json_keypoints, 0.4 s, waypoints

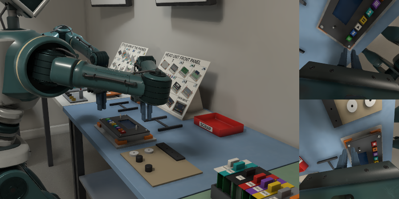R 430 -198 97, 0 0 -100, -96 30 0, 13. L 365 30 97, 0 0 -100, -97 -23 0, 13. Base. Camera -310 -1129 507, 61 75 -27, 78 -63 0
{"right": {"points": [429.8, -197.6, 216.9, 445.7, -202.4, 97.0, 414.3, -192.7, 96.9]}, "left": {"points": [365.3, 30.0, 216.7, 349.2, 26.5, 96.7, 381.1, 33.9, 96.7]}, "base": [0.0, 0.0, 0.000]}

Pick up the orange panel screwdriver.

{"right": {"points": [429.8, -197.6, 216.7, 445.7, -202.4, 96.7, 414.3, -192.7, 96.7]}, "left": {"points": [365.2, 30.0, 216.4, 349.2, 26.4, 96.4, 381.1, 33.9, 96.4]}, "base": [0.3, 9.6, -0.105]}
